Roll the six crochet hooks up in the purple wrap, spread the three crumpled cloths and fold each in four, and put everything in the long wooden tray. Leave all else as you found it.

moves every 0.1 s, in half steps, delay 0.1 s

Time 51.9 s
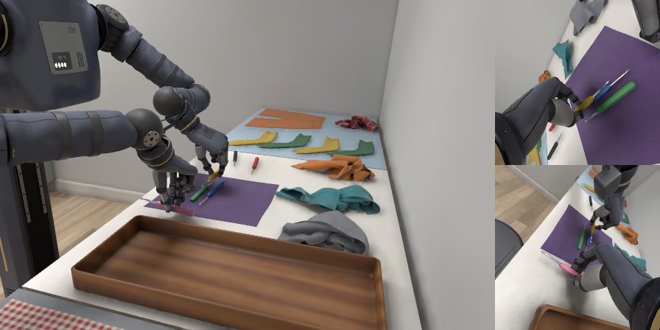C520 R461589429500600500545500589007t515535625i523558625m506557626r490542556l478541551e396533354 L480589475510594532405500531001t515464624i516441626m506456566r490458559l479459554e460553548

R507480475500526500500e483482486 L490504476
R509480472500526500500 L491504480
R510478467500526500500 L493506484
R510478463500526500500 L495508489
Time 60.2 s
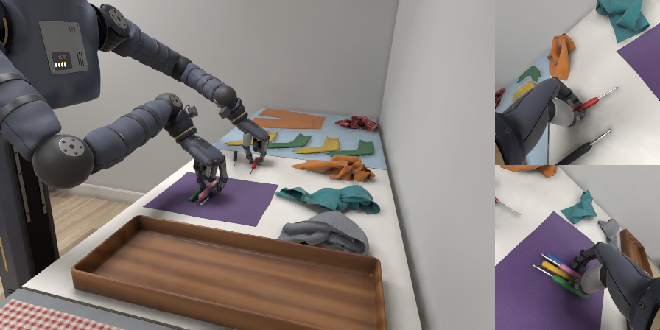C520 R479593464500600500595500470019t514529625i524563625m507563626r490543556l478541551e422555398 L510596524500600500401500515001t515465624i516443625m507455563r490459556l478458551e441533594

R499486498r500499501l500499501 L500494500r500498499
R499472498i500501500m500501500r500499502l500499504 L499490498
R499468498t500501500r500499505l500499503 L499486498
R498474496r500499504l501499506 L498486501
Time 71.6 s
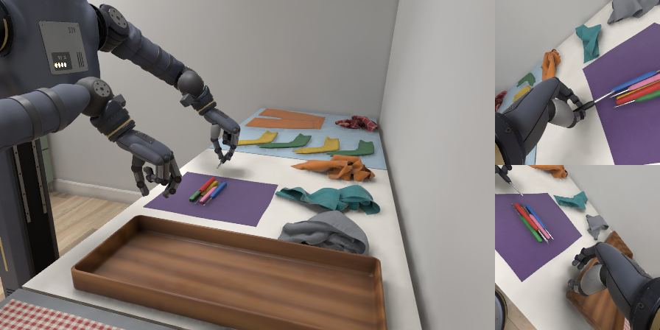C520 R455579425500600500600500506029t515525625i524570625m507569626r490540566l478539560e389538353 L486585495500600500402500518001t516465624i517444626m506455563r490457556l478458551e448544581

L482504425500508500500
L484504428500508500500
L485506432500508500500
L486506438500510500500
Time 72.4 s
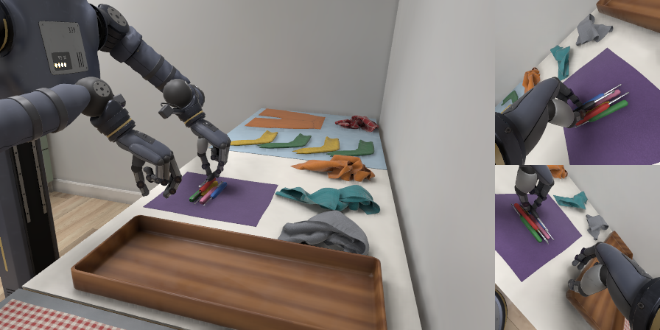C520 R455579425500600500600500506029t515525625i524570625m507569626r490540566l478539560e389537353 L480588471500600500404500529001t516465624i517444626m506455563r490457556l478458551e454555558

L497508488
L498510490
L497512493
L498512495
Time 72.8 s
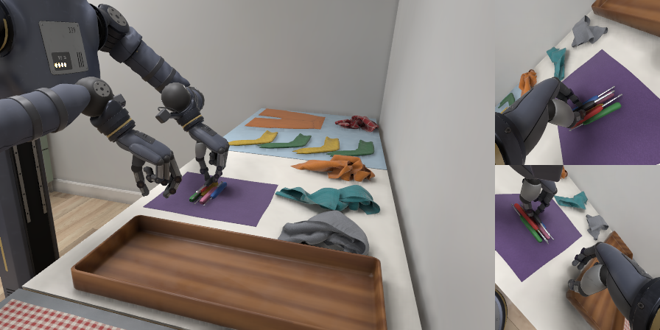C520 R455579425500600500600500506029t515525625i524570625m507569626r490540566l478539560e389537353 L480590469500600500405500530001t516465624i517444626m506455563r490457556l478458551e454556556

L498512496t502492498i501509497
L499508498t500497499i500503499
Lt500501500i500499500
Lt500502500i500498500
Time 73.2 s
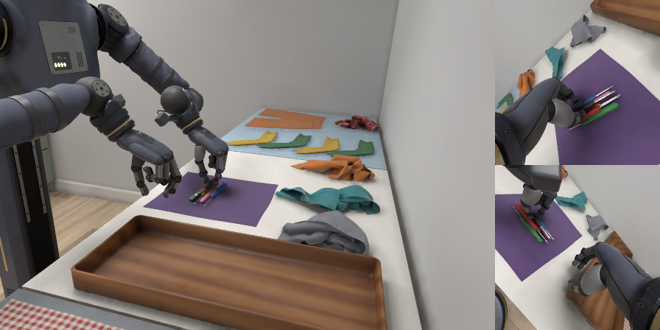C520 R455579425500600500600500506029t515525625i524570625m507569626r490540566l478539560e389537353 L480591468500600500405500530003t515466624i516442626m506455563r490457556l478458551e454557556

Lt501503500i500497500
Lt501503500i500497500
Lt501503500
hold
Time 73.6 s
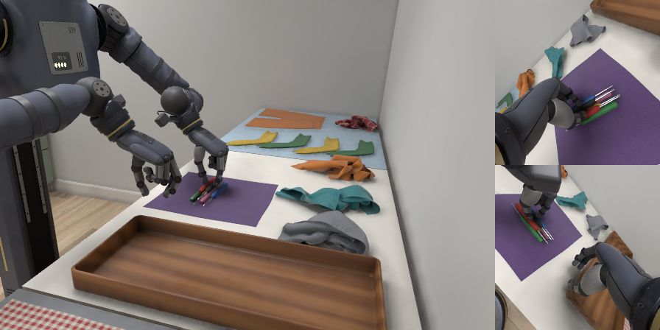C520 R455579425500600500600500506029t515525625i524570625m507569626r490540566l478539560e389537353 L480591468500600500405500530007t516469624i517440626m506455563r490457556l478458551e454557556

hold
Lt500502500
hold
hold
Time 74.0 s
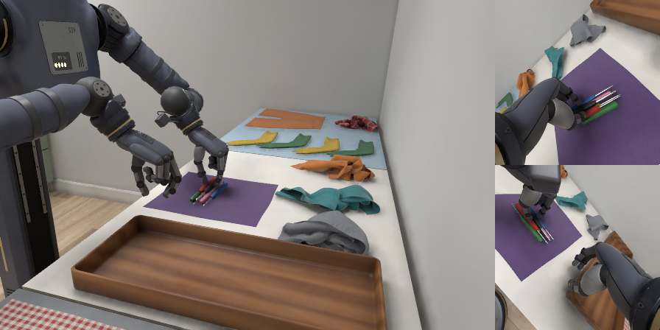C520 R455579425500600500600500506029t515525625i524570625m507569626r490540566l478539560e389537353 L480591468500600500405500530008t516470624i517439626m506455563r490457556l478458551e454557556

hold
hold
hold
Rt500497500i499503501m499498498
Rt500487501i498514502m498486489
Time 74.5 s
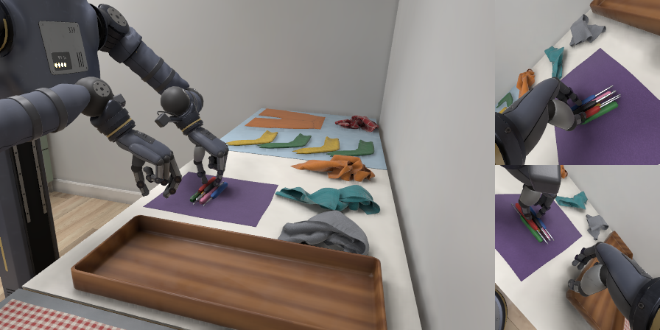C520 R455579425500600500600500506030t515524625i524570626m507568625r490540566l478539560e389537353 L480591468500600500405500530009t516471624i517439626m506455563r490457556l478458551e454557556

Rt500475501i495526501m498479473 Lt501500501
Rt501471499i494529498m500478457
Rt500474497i494522496m501488462
hold
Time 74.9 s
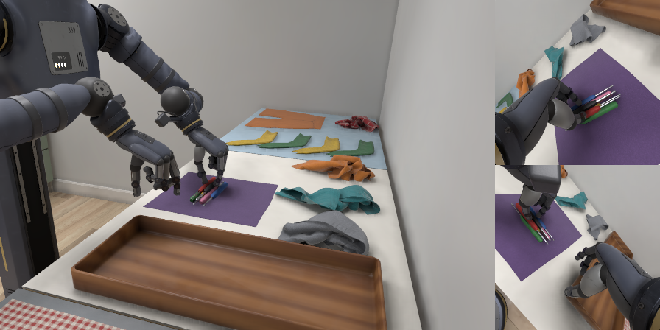C520 R455579425500600500600500506057t515499625i519598626m505544590r490540566l478539560e389537353 L480591468500600500405500530008t516470624i517439626m506455563r490457556l478458551e454557556

Rt500493498i497505498m501500491
Lt500501500
hold
hold
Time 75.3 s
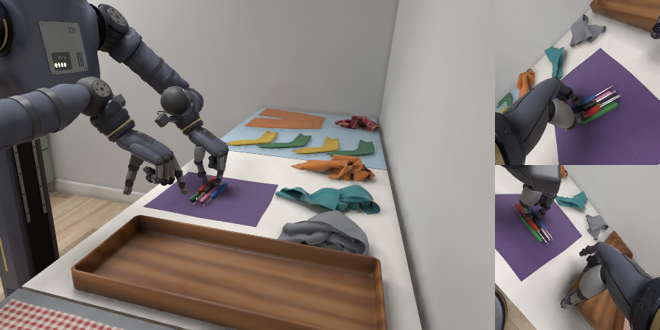C520 R455579425500600500600500506071t515488623i515606623m506543575r490540566l478539560e389537353 L480591468500600500405500530008t516470624i517439626m506455563r490457556l478458551e454557556

R499500503500490500500t500504502i500496502 L501488502500502500500t500502500i500499500e507490506
R499502507500482500500t500509502i500491502 L500474504500504500500t500503500i499496500m500500502r500501501l500501501e512484508
R498504510500480500500t500510502i500489503m500500499l500500499 L501472506499506498500t499502500r500501502l500500503
R498504510500480500500t500502501i500495501m500501500l501500500 L499480507500508500500t499500500i499497499m500501507r500502506l500501504
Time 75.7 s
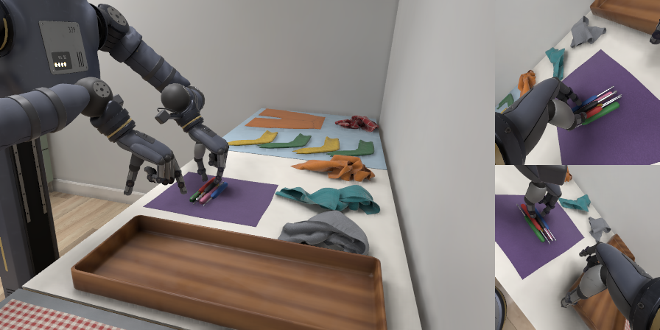C520 R454580426500600500599500516061t515495625i515598626m506543574r490540566l478539560e388536353 L480587469500600500405500532012t516472624i516436626m506455564r490458557l478459552e455554557

R496504511500480500500t500507500i500496500m500501500 L497488512500516500500m500501504r500501504l501502506
R497504512500480500500t500507499i500494499m500500501 L495494519500526500500m500503505r500503505
R497504512500480500500t500507499i500492499 L492498527498530501500m500501504r500502504l501501502
R497504512500480500500t500507499 L488500533498532501500t500501500i500499500l500500502
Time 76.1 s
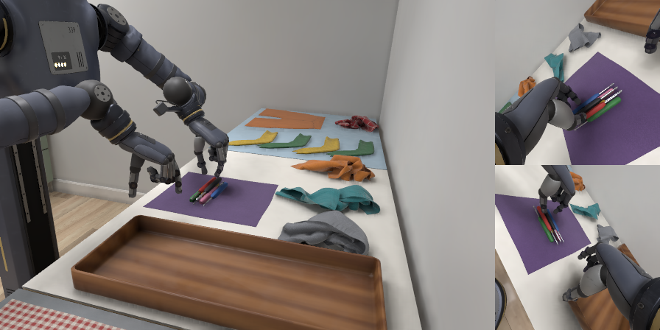C520 R454581428500600500596500529050t515502625i515591626m506544575r490540566l479539560e388535352 L479586472500600500411500545010t515472624i516435625m507458570r490460562l478460557e455550565

R497506512500480500500t500504500i500495500 L485502540500532500500r500500502
R497506512500480500500t500508500i500494500 L482500543500532500500m500499502
R496506515500480500500t500510500i500494500 L483500545500532500500t500501500i499499500r500499501l501500501
R496506515502480499500t500510500i500491500 L481500546500532500500t500501500r500499501
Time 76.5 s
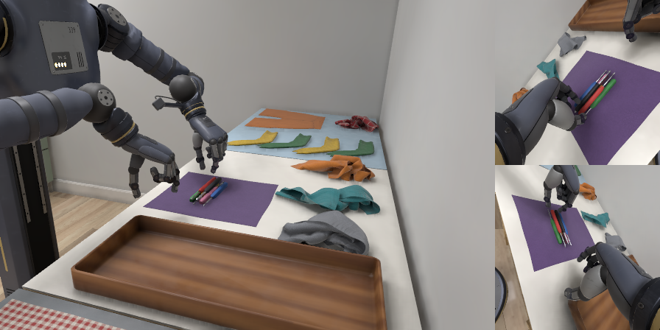C520 R453582432500600499589500545037t515511625i515583625m506544575r490540566l479539560e389534352 L475586482500600500427500568012t515473624i516434625m507457573r490461565l478460559e450543580

R496508515500480500500t500510500i500494500 L479500542500532500500m500499501r500499501
R494508516501480502500t500509500i500492500 L479500537500532500500t500501500i500499500
R494508516501480502500t500509500i500490500 L481500530499532503500t500501500
R496508515500482500500t500500499i500496500m500500499 L484500524499530503500l500501500
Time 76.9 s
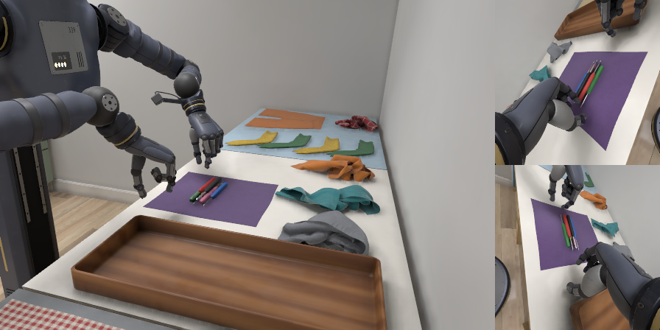C520 R452584435500600500582500557023t515521625i515575625m506544575r490540566l479539560e390534352 L471586490501600500443500582014t515473624i515433625m507456574r490460566l479460559e445533591

R496508517500482500500t500501500i500498500 L486500517500528500500
R495508518500480500500t500501500i500499500 L484502514500528500500
R495508518502480499500t500507499i500494499m500500499r500500499l500500499 L483506512500528500500
R493510518502482499500t500501500i500499500m500500501r500500501l499500500 L487506510500526500500
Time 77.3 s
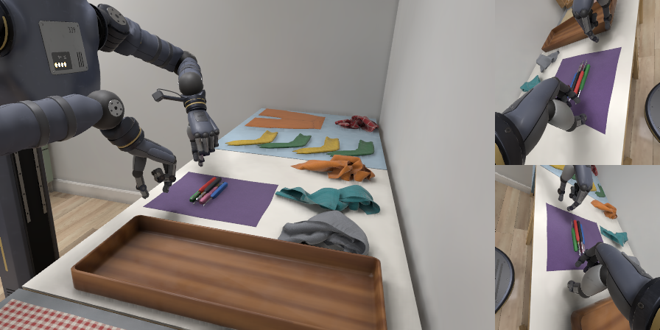C520 R451586439500600500572500570017t515525624i515570625m506544574r490540566l479539559e392535353 L467586494500600500465500594015t515474624i515432625m507456574r490460566l479461559e444528595

R493512518500482500500t500504499i500496499m500500499r500500499l500500499 L487508510500526500500
R494512520500482500500t500499501i499500501m500500501r500500501l500500501 L486510508500526500500
R492512521500482500500t500502500i500498500r499500500l501500500e518498507 L486512508500526500500
R492514521500480500500t501506499i501494499m500500498r500500498l500500499 L486514508501526502500
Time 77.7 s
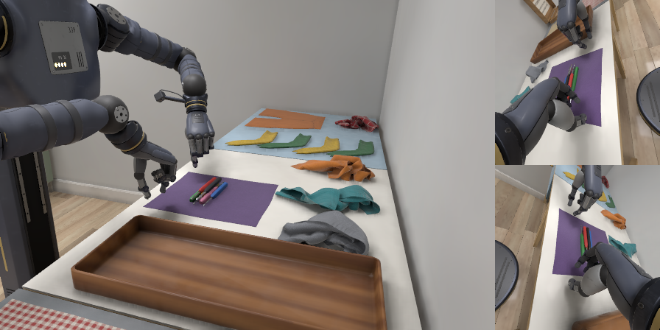C520 R449589443500600500561500579014t515526624i515568625m506543574r490540566l479539559e395535355 L464588496500600500484500599015t515474624i515432625m507456574r490460566l479461559e443526596

R493514523500480500500t500499500i500499500m500500501r500500501l500500501 L488514507500528500500
R493514523500482500500m500500501r500500501l500500501 L489514505500528500500
R493514523500482500500i499503501l500500501 L489516505500526500500
R492514521500482500500 L491514504500524500500
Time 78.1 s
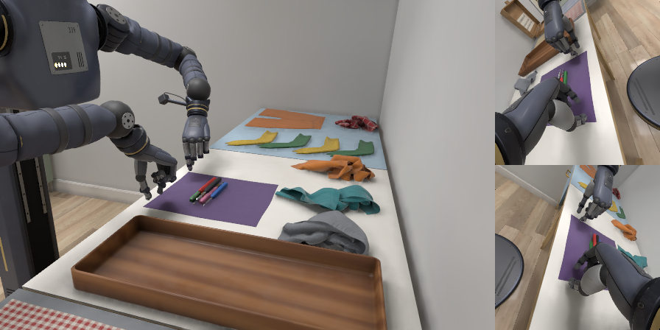C520 R447592448500600500549500587014t515526624i515567625m506543574r490540566l479539560e399536357 L461592497500600500504500600015t515474624i515432625m507456574r490460566l479461559e444526596

R494508516 L495508502500516500500
R498502505500496500500
hold
hold
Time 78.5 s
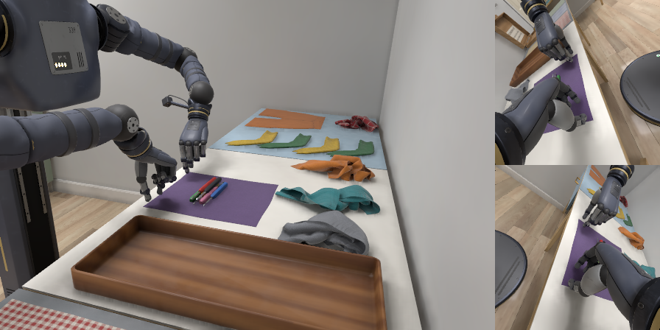C520 R447593450500600500544500590015t515526624i515568626m506543574r490540566l478539560e400537358 L461593497500600500511500599015t515474624i515432625m507456574r490460566l479461559e444526595

R499504498 L500506500
R500510500 L498510501e504496498
R500512500 L498512501
R498512501 L500510500
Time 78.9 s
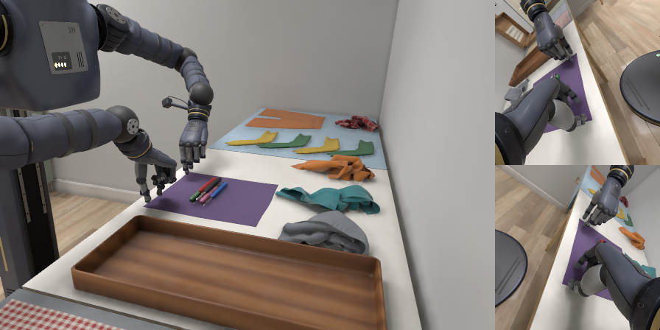C520 R447594450500600500544500590015t515526624i515568626m506543574r490540566l478539560e400537358 L461594498500600500511500599015t515474624i515432625m507456574r490460566l479461559e445526595

R498512501 L497512499
R500510500 L497510499
R500506500 L500506500
Rt500501500i500499500 Lt500498500i500502500
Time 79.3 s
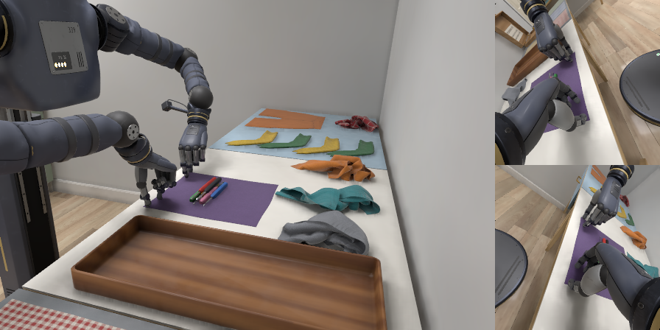C520 R447596450500600500544500590015t515526624i515568626m506543574r490540566l478539560e400538358 L460596497500600500511500599015t515474624i515432625m507456574r490460566l479461559e445527594

R501502502t501507499i501493499m500500499r500500499l501500499 L499500498t501495499i501504499
R502502504t501514497i502487497m500500497r500500497l501500497 L500500496t501488497i501511497m500500497r500500498l500499498
R502502504t502518495i503482494 L500500496t501483495i502516495r500500497l501500497
R502500504t501514496i502486495m500500497r500500497 L500500496m500500497l501500497
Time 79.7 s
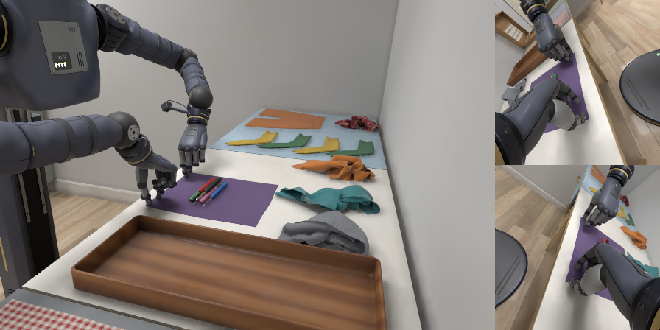C520 R447597451500600500544500590000t516537622i517556623m506543572r490540564l479539558e400539359 L460597497500600500511500599000t516463622i516442623m507456572r490460564l479461558e445527594

R502498505m500500497r500500497l501500497 L499500494m500500497r500500497l501499497
R502498505m500500497 Lt499507504i498493504m499500503r500500503l500500503
R502500505t501507498i501493498m500500497r500500497 L499500494
R502500505i501492498m500500497r500500497l500500498 L499500492t500504503i499495503
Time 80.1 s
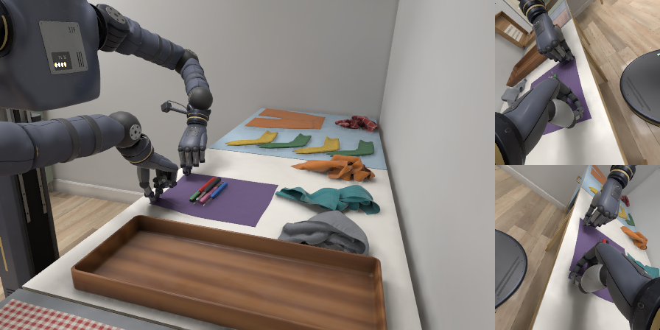C520 R447597452500600500544500590000t516540621i517555622m506543569r490540561l479539555e401539360 L460597496500600500511500599000t515463623i516441624m506456573r490460565l479461559e446528593

R502500505t501508498m500500497l500500498 L499500494t500498501i500501501
R502500505t500509497i501491497m500500497r500501497l500501498 L498500496t500496501i500502501
Rt500510497i501490497m500500497l500501498 L499500498t500496500i500503500
Lt500495500i501504500
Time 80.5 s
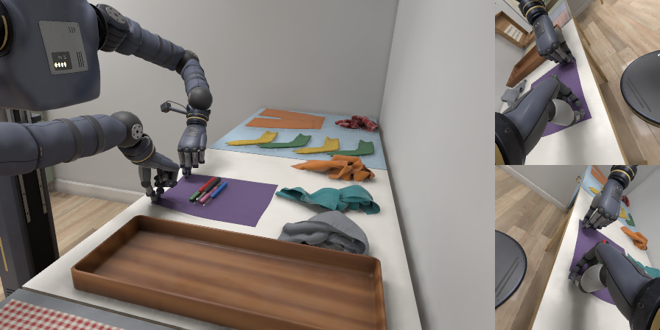C520 R448597453500600500544500590000t516539622i517554623m507544566r490540558l479540553e402539360 L460596495500600500511500599000t515462625i516443626m506456574r490460566l479461560e446529593

Rt501511496i502490496m500501498r500501499l500501499 Lt500494500i501505500
Rt501512496i502489496 Lt500495500
Rm500501499r500501499l500501499 Lt500494499i500505499
Rr499501499 L500502500t500495499i500506498
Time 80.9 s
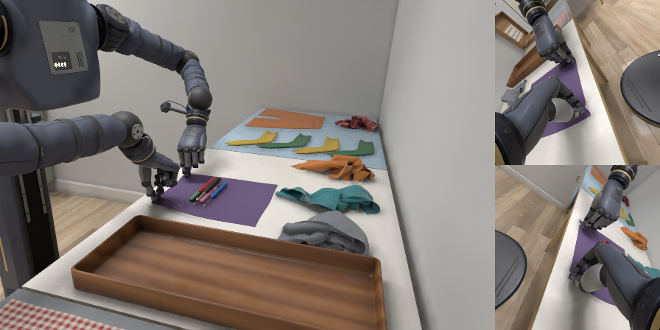C520 R448597453500600500544500590000t516539623i517553624m507545563r490541557l478541551e402539360 L460596494500600500511500599000t515457625i517446626m506456574r490460566l479461560e446529593

Rt501513495
Ri502488495r499502499 Li501505499
hold
hold
Li501506498
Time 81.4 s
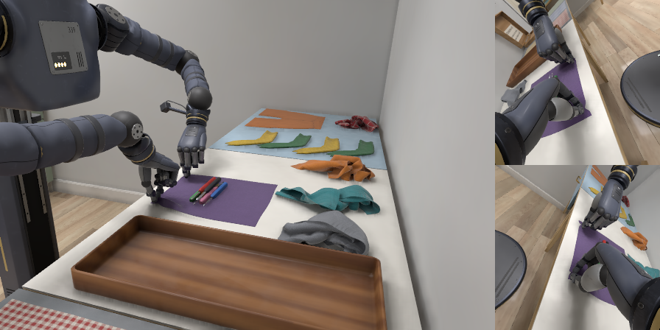C520 R448597453500600500544500590000t516539623i517553624m507545563r489543556l478541551e402539360 L460596494500600500511500599000t514457625i516446626m506456574r490460566l479461560e446529593

Lt502489496i502512496m500500498r500500498l500500498
L501500502t502488496i502512496
L501496502498500501500t501494497i501506497l500500499
L501492502496500500500t501503499i500499499m500500501r500500501l500500501
L501490502494500501500t501509499i498489501m500500502
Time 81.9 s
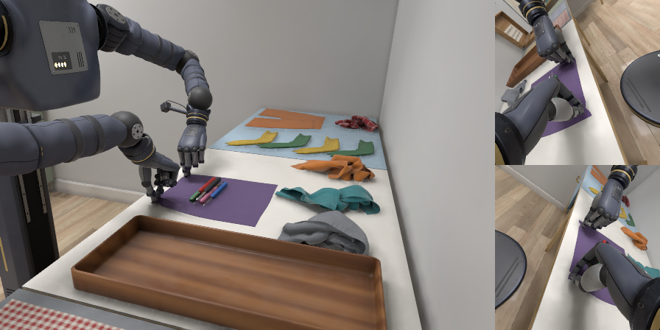C520 R448597453500600500544500590000t516539623i517553624m507545563r489543556l478541551e402539360 L460596495500600499511501599000t514459625i517449626m506456572r490460564l479461558e446528593

L500494504t501503499i499494500
L500498504498500501500t500510500i498488500
L501498506498500501500t500502500i499496499
L501500508t500510500i499489499
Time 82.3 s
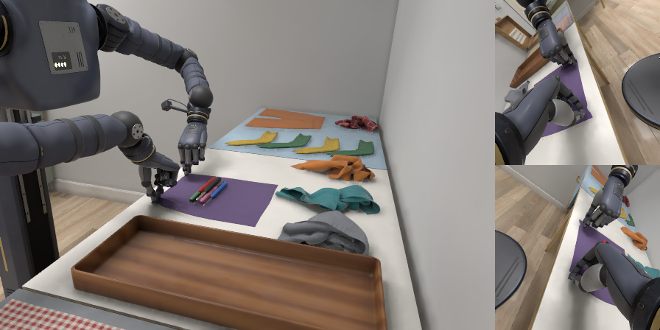C520 R448597453500600500544500590000t516539623i517553624m507545563r489543556l478541551e402539360 L460595496499600496511504599005t515468625i516440626m506456574r490460566l479461559e444527595

L501500508t500508500i499490500
hold
hold
hold
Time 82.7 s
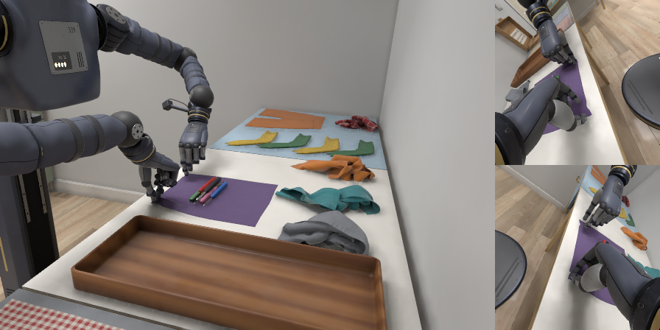C520 R448597453500600500544500590000t516539623i517553624m507545563r489543556l478541551e402539360 L460595497499600496511505599017t515475625i515431626m506456574r490460566l479461559e444526595

hold
L495500493
L490500487
L490502487
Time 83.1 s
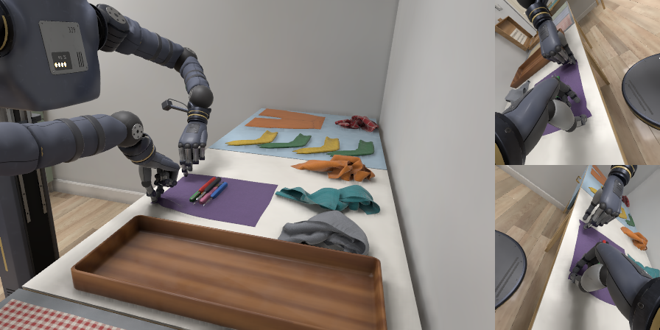C520 R448597453500600500544500590000t516539623i517553624m507545563r489543556l478541551e402539360 L459595495499600496511504599018t515476625i515431626m506456574r490460566l479461559e444527595

L493502490
L496504495
L497506499
L500508500
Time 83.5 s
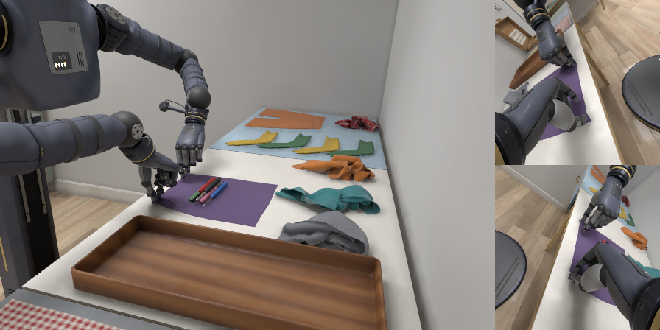C520 R448597453500600500544500590000t516539623i517553624m507545563r489543556l478541551e402539360 L458596494499600496511504599018t515476625i515431626m506456574r490460566l479461559e445528594

L499510498
L499508498
Lt500497500i500502500
R502500499 Lt501497500
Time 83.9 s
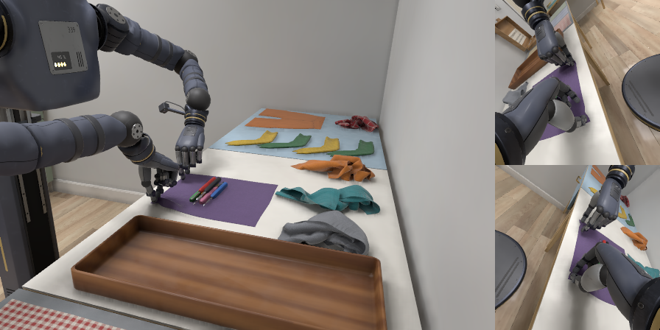C520 R448597453500600500544500590000t516539623i517553624m507545563r489543556l478541551e402539360 L458596494500600496511504599018t514476624i515431626m506456574r490460566l479461559e445529593

L499506498t501495500i500504500
L500506496t501493499i501505499
L499506494t501488497i501510497m500500497r500500498l500499498
L498506495t502483496i502514496r500500497l501500497
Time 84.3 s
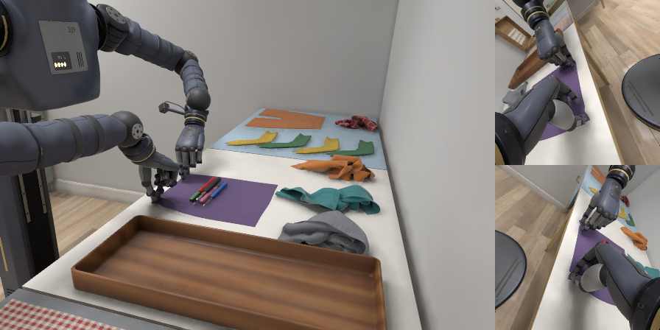C520 R448597453500600500544500590000t516539623i517553624m507545563r489543556l478541551e402539360 L458597493499600496511504599006t515468623i516439624m506456572r490460565l478460558e445529593

L498506495t501488497i501510497m500500497l501499497
L500502496t501490497i501509497m500500497r500500497l501499498
L500500496t501493498i501507498m500500497r500500497l500500498
L500500496m500500497l500500498
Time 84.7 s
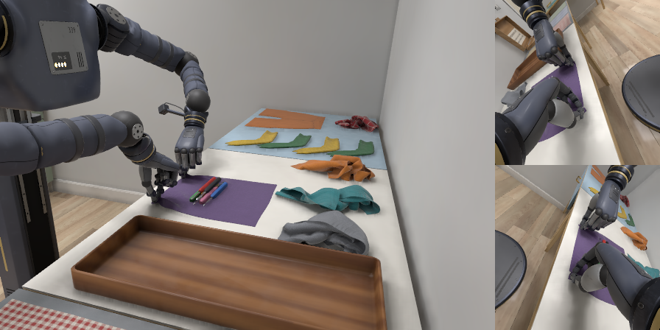C520 R448597453500600500544500590000t516539623i517553624m507545563r489543556l478541551e402539360 L458597492499600496511504599000t516460621i517445622m506456569r491460561l479460555e446530592

L500500496t500493498m500500497r500500497l500500498
L500500496t500491497i501508497m500500497l500499498
L498500496i501509497m500500497r500499497l500499498
Lm500500497l500499498
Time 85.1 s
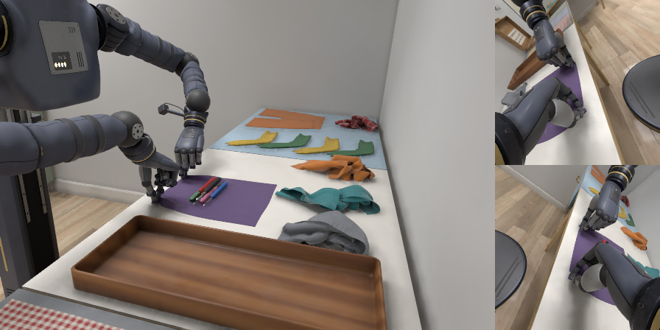C520 R448597453500600500544500590000t516539623i517553624m507545563r489543556l478541551e402539360 L458597491499600496511504599000t516460622i517446623m506456565r491460558l479459553e446530592

L499500498t501490497l500499498
Li502510497m500499498r499499499
hold
Lt501489496i502511496r499499499
L500502500t501488496r500499499
Lr500498499
R500496500501500502500 L501496502i502511495
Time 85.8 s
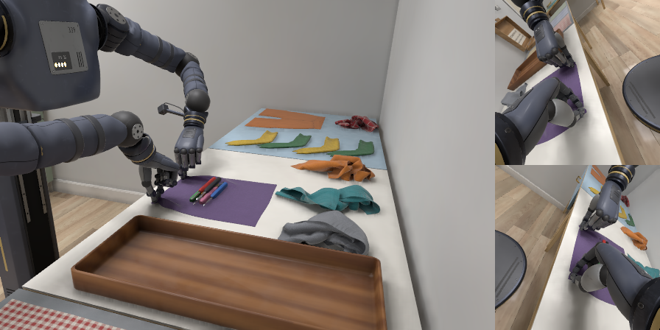C520 R448597453500600500544500590000t516539623i517553624m507545563r489543556l478541551e402539360 L458597491499600496511504599000t516460622i517446624m506455563r490458556l478458551e446530592

R502490499 L503492503501500502500i502512495
R504486498501500502500 L507486501502500504500
R502486499502500504500 L507484501
R503486497 L507482501501500502500
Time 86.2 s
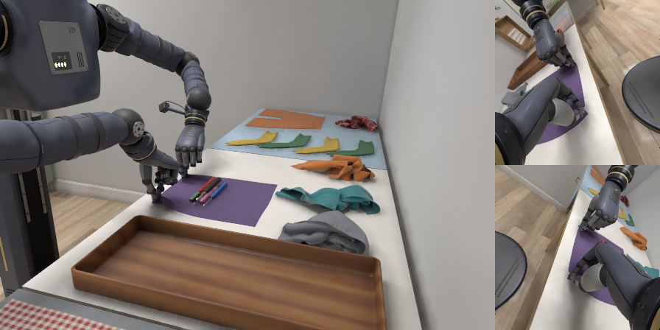C520 R448594453499600501544500590000t516539623i517553624m507545563r489543556l478541551e403538360 L459595492498600496511504599000t516460623i517446624m506455563r490457556l478458551e447529592

R505484496500500504500 L510482502500500504500
R507480497501500506500 L513478501501500506500
R514476498503500507500 L518476501503500507500
R520472496503500507500 L522474499504500509500
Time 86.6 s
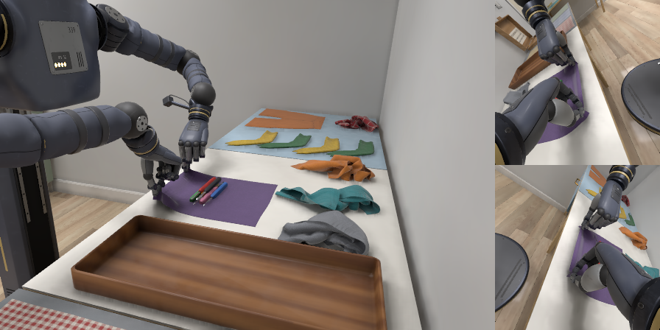C520 R449590452495600502544501590000t516539623i517553624m507545563r489543556l478541551e405535360 L461590492494600497511504599000t516460623i517446624m506455563r490457556l478458551e448528591

R523472492502500510500 L523472498502500510500
R526474491502500510500 L527474497501500508500
R529476492502500510500 L529476496503500507500
R529480492502500510500 L529480496504500509500
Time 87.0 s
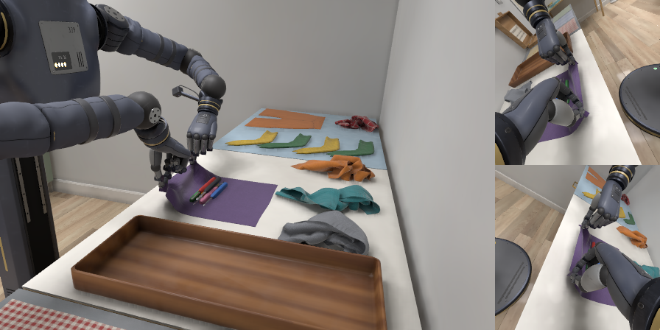C520 R455584451487599504544502590000t516539623i517554624m507545563r489543556l478541551e409532360 L467584491487599499511502599000t516460623i517445624m506455563r490457556l478458551e451527589

R529484492502500510500 L531484495503500512500
R530486489503500512500 L533488494503500512500
R530488489505500511500 L532490493505500511500
R530492489505500511500 L532492493505500511500
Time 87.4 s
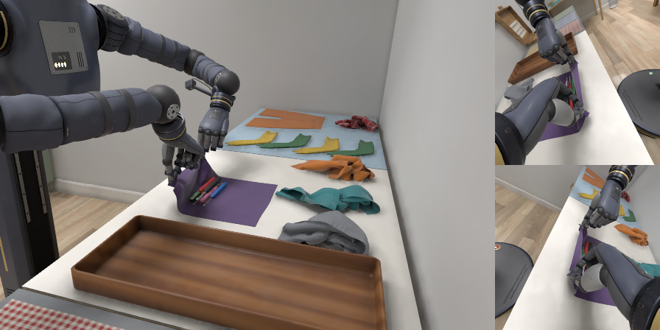C520 R461581449479598506544504590000t516539623i517554624m507545563r489543556l478541551e412531362 L473581490479598501511501599000t516460623i517445624m506455563r490457556l478458551e456528584

R531496491503500512500 L532494493505500511500
R531500491503500512500 L531498491503500512500
R529504492503500512500 L529504492503500512500
R528508490503500512500e520496515 L528508494505500511500
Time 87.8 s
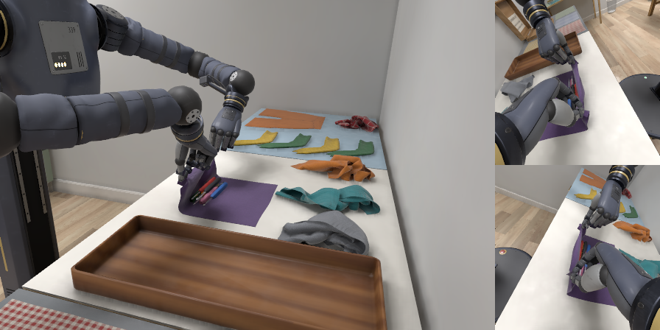C520 R467580447471595509544505590000t516539623i517554624m507545563r489543556l478541551e416531366 L479580488470595504511499599000t516460623i517445624m506455563r490457556l478458551e460529577

R528510490502500510500e521498517 L529510492505500511500
R528514490502500510500 L529514492503500512500e520502467
R525516491503500512500 L525516493502500510500
R515510495 L516510497502500505500
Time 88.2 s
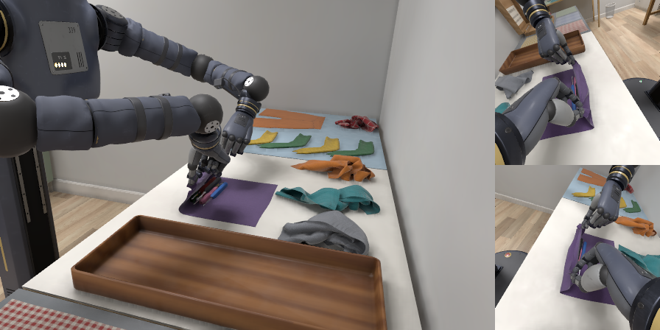C520 R473583445463592511543507590000t516539623i517554624m507545563r489543556l478541551e421532370 L485583487462592506511498599000t515460623i517445624m506455563r490457556l478458551e464530570

hold
hold
hold
hold
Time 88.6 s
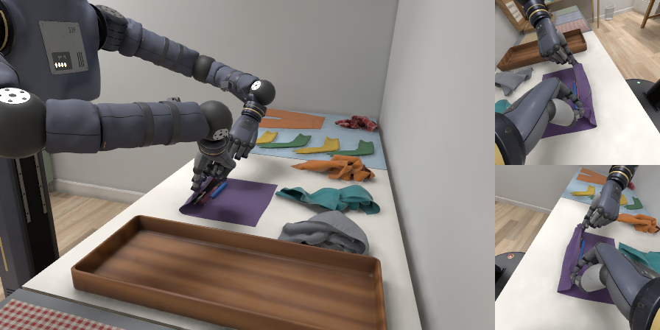C520 R474583445461591512543507590000t516539623i517554624m507545563r489543556l478541551e421532371 L487583486460592507511497599000t515460623i517445624m506455563r490457556l478458551e465531569

hold
R511508495501500506500 L510508498502500505500
R520514491502500510500 L522514495504500509500
R525516491503500512500 L528516494503500512500
